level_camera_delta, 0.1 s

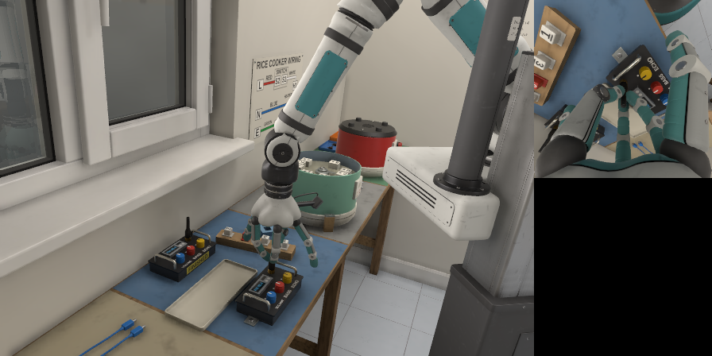R 46 499 800, 0 100 0, -53 0 -85, 4, tips 0 -9 147, 89 -29 145, 7 7 148, -5 9 147, -89 -29 145. Base. Camera 579, 2 37 93, 100 -7 0

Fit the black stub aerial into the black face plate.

R500501500500553500496t501512493i500500500m491490493r504491495l500500500 B500500500
